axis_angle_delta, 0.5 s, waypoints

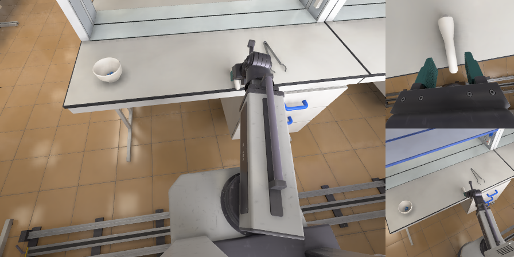R 551 -113 66, 56 -2 -83, -5 -100 0, 54. Camera 20 162 610, 48 -6 -88, -13 -99 0

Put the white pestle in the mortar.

position: 0.0 0.0 -4.1; rotation: -0.09 -0.99 -0.11 0.1
